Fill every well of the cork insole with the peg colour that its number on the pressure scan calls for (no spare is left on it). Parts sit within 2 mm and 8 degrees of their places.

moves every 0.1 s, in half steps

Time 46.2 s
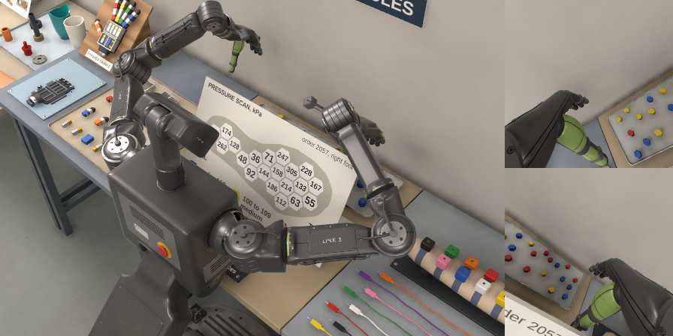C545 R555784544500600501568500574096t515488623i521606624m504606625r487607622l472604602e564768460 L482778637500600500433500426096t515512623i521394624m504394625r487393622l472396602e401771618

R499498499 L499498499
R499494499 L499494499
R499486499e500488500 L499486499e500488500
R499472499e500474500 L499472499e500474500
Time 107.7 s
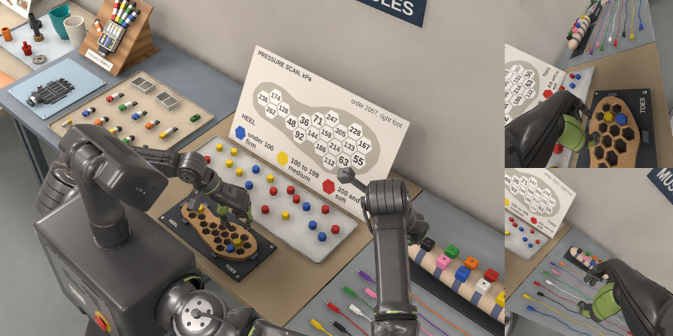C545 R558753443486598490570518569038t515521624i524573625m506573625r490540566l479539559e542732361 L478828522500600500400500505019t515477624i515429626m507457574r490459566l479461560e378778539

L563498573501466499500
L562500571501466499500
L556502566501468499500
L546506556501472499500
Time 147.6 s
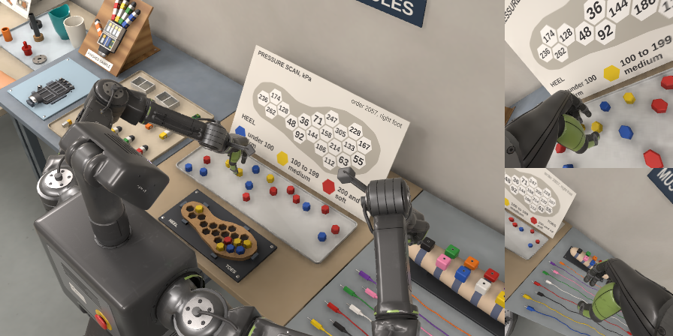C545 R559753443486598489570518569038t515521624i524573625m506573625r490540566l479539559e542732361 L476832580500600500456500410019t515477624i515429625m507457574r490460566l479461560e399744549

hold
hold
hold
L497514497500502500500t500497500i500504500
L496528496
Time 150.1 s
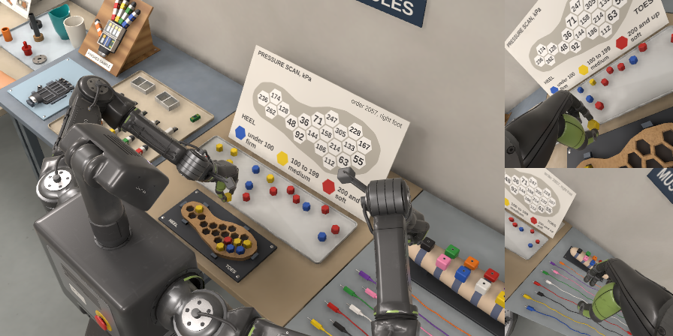C545 R559753443486598490570518569038t515521624i524573625m506573625r490540566l479539559e542732361 L469826544501600500442501419008t515471624i516439626m507457569r490459561l479460555e391741549

L480498403499512501500e518506501
L480498403500512500500e530510498
L481500411500510500500e530516498
L484504425499510501500e531518497
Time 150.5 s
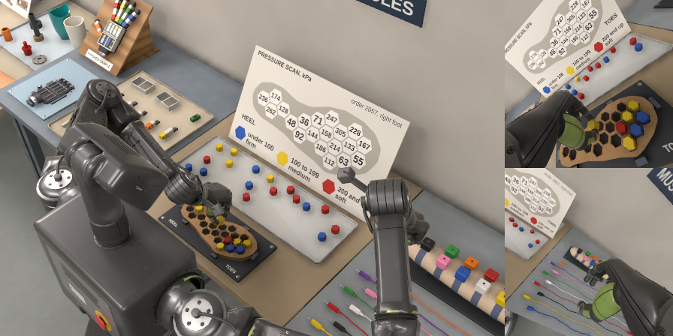C545 R559753443486598490570518569038t515521624i524573625m506573625r490540566l479539559e542731361 L465826523500600501435501424008t515471624i516439626m507457569r490459561l479460555e396744549

L488506446499508501500t501496499m500500499e524516498
L490508465e518514498
L493512482500502500500
L497514494
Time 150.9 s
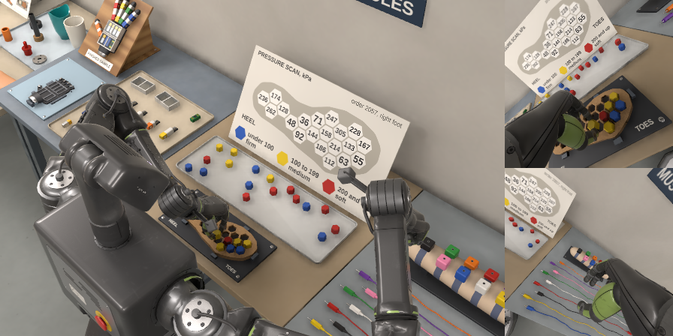C545 R559753443486598490570518569038t515521624i524573625m506573625r490540566l479539559e542732361 L463828514500600500432500427008t515471624i516440626m507457568r490459561l479460555e400747548

L499514501
L497512500
L497506500
L497502500
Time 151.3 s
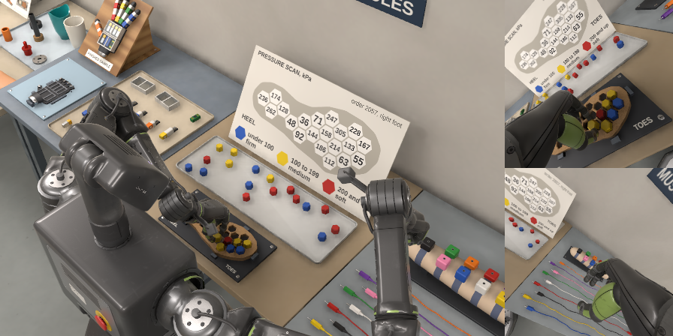C545 R559753443486598490570518569038t515521624i524573625m506573625r490540566l479539559e542732361 L463831514500600500432500427008t515471624i516440626m507457568r490459561l479460555e401749548

hold
hold
hold
L500500503499502499500
L503504506
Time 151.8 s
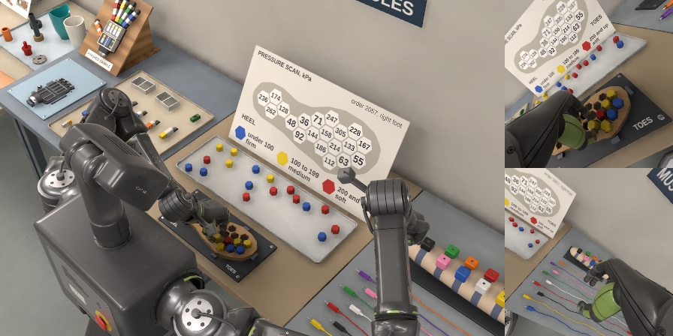C545 R559753443486598490570518569038t515521624i524573625m506573625r490540566l479539559e542732361 L464831515500600500431500427008t515471624i516440626m507457568r490459561l479460555e400749548

L500506506
L499508501
hold
hold
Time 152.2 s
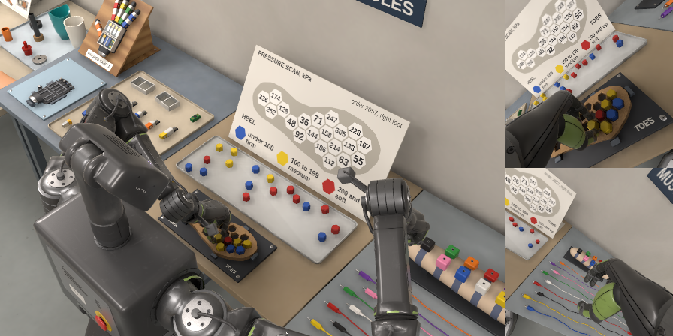C545 R559753443486598490570518569038t515521624i524573625m506573625r490540566l479539559e542732361 L464833515500600500431500427008t515471624i516440626m507457568r490459561l479460555e400750548

hold
L499500499t501498500i500502500
Lt500501500i500501500
Lt500502500i500498500
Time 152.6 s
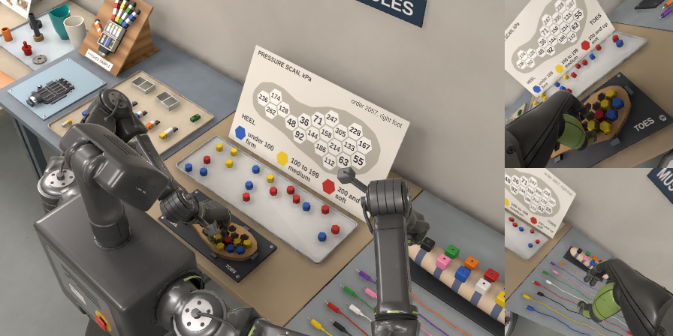C545 R559753443486598490570518569038t515521624i524573625m506573625r490540566l479539559e542732361 L464833515500600500431500427009t515472624i516440626m507457568r490459561l479460555e400750548

Lt500504500i500496500
Lt500508500i500489500m500500502r500500501l500500501
Lt500505500r500500502l500500502
Lt500501500i499494499l500501503
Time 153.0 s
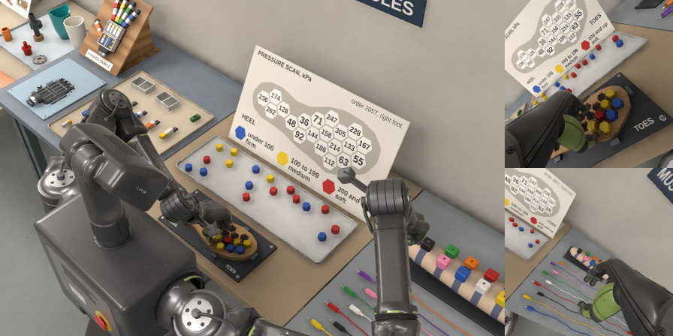C545 R559753443486598490570518569038t515521624i524573625m506573625r490540566l479539559e542732361 L464833515500600500431500427018t515478624i516433626m507457569r490459562l479460556e400751548

Lm499500504r500500502
Lr500500502l500501502
Lm500500502
L497496500m500500501r500500502l500500501
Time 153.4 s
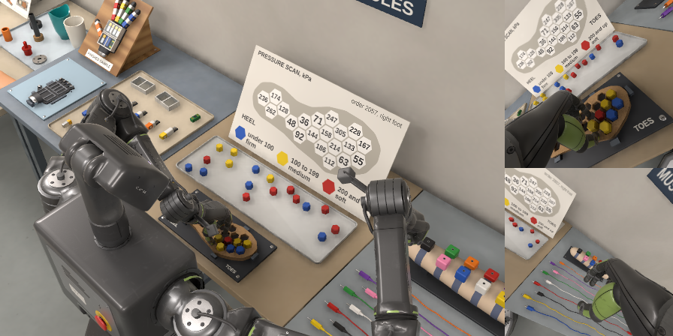C545 R559753443486598490570518569038t515521624i524573625m506573625r490540566l479539559e542732361 L464833515500600500431500427019t515477624i515429625m506457573r490459565l479461559e400751548

L497482500
L494470497
L476476482m500499501e496486501
L460490472e489510497
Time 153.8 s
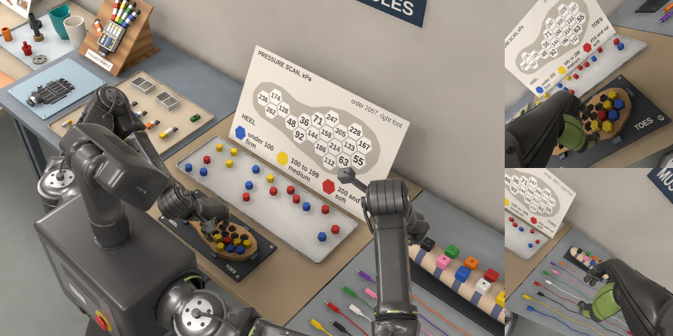C545 R559753443486598490570518569038t515521624i524573625m506573625r490540566l479539559e542732361 L462829514500600500431500427019t515477624i515429625m506457574r490459566l479461559e399748548

L470500479e482524499
L486504492e486524497
L496508499e497514497
L500514500e503512497
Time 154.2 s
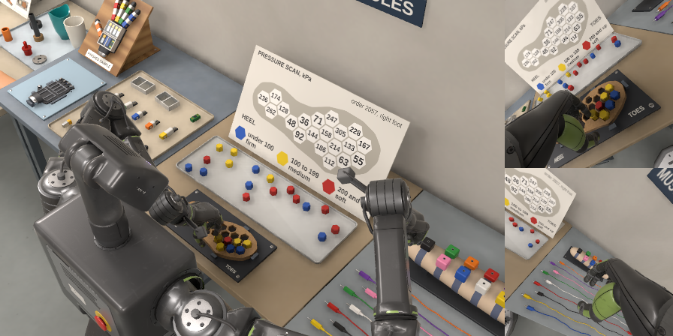C545 R558753443486598490570518569038t515521624i524573625m506573625r490540566l479539559e542732361 L458830511500600500431500427019t515477624i515429625m506456574r490459566l479461559e396752548

L501514501
L497518500i500498501
L497522500i500496502
L499524501i500494502
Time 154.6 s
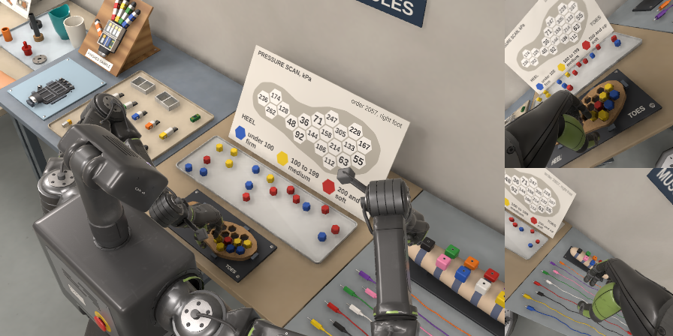C545 R558753443486598490570518569038t515521624i524573625m506573625r490540566l479539559e542732361 L459831511502600501431502427017t515477624i515434624m506456574r490459566l479461559e396754548

Li500493502
L494520497i500491503
Li500490503
L494520497497500506500i499489503
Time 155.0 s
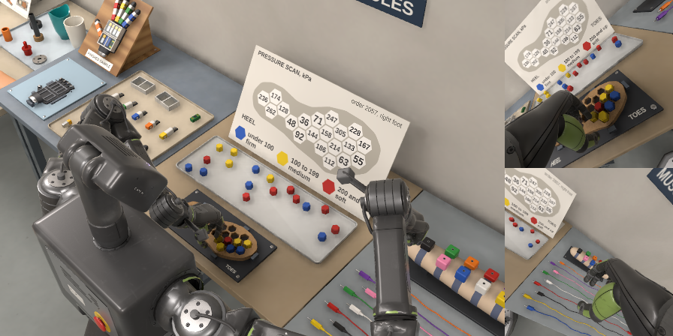C545 R558753442486598490570518569038t515521624i524573625m506573625r490540566l479539559e542732361 L459831512502600501431503427017t515477624i516435624m506456574r490459566l479461559e396754548

Li499488503
Li499487503
L494518500i500486502
L494504500i500485502
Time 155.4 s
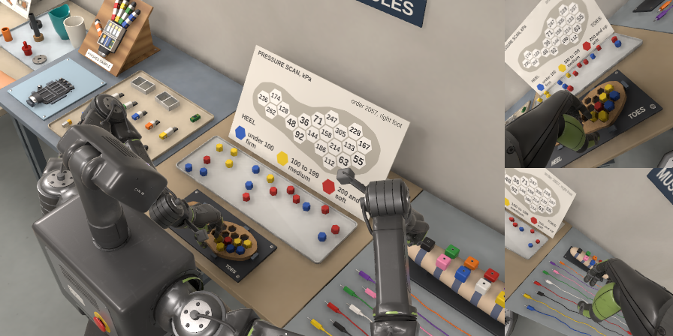C545 R558753442486598490570517569038t515521624i524573625m506573625r490540566l479539559e542732361 L459831511502600502431502427017t515477624i515433625m506456574r490459566l479461559e397754548

L497490503
L504484513497504503500i499489501
L510484521499510501500i500503499
L517488537500516500500i500508499e475466506
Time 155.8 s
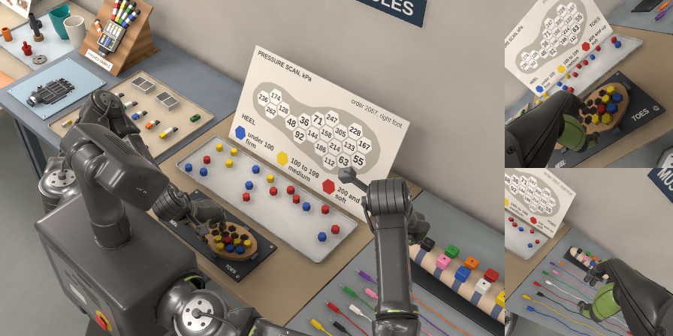C545 R559753443485598489570518569038t515521624i524573625m506573625r490540566l479539559e542732361 L460829514500600500429500430024t515477624i515420627m506456574r490459566l479461559e394751548

L523492551500522500500i500509499e472464503
L530496563500528500500e467468502
L536498575499534499500e462480499
L539500577499534499500
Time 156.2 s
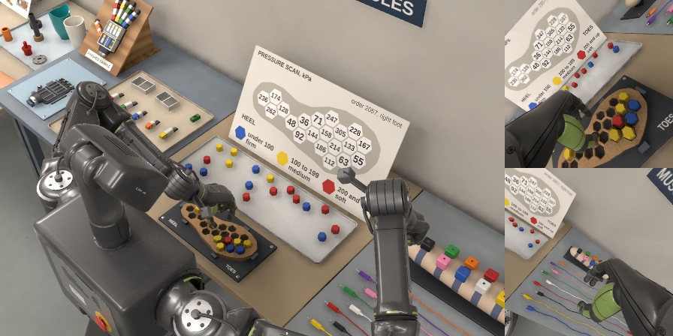C545 R558753443486598490570518569038t515521624i524573625m506573625r490540566l479539559e542732361 L466828525499600500418499443020t515477624i515428626m506456574r490459566l479461559e388745549

L538500579500534497500
L538500576500534500500e504486501
L539498574500534500500e511496503
L536500566500530497500e520500503
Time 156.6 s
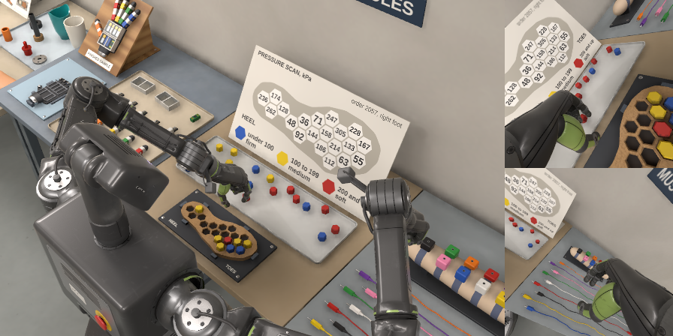C545 R559753443486598489570518569038t515521624i524573625m506573625r490540566l479539559e542732361 L476828544499600499405499469020t515477624i515429626m506456574r490459566l479461559e388741549

L529504559500526497500e528500502
L522512544501520499500e527506501
L513518527501514499500e520518500
L504512513e511518500
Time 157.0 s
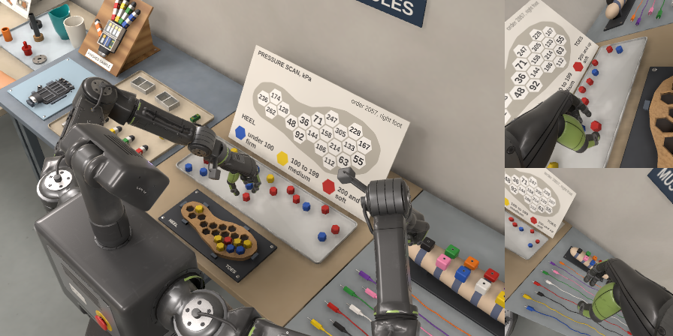C545 R559753443486598489570518569038t515521624i524573625m506573625r490540566l479539559e542732361 L481831554500600500401500484020t515477624i515429626m506456574r490459566l479461559e393743549

hold
hold
hold
L497500497
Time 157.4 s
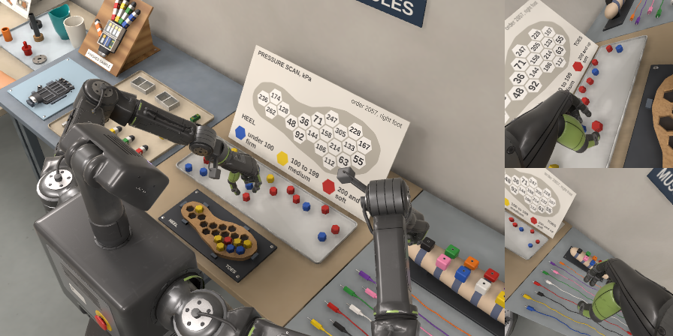C545 R558753443486598490570518569038t515521624i524573625m506573625r490540566l479539559e542732361 L482831555500600500401500484020t515477624i515429626m506456574r490459566l479461559e393744549

L497502497t500496500i500506500
L499514499
L499526499t500496500i500507500
L497520497t499496500i500507500
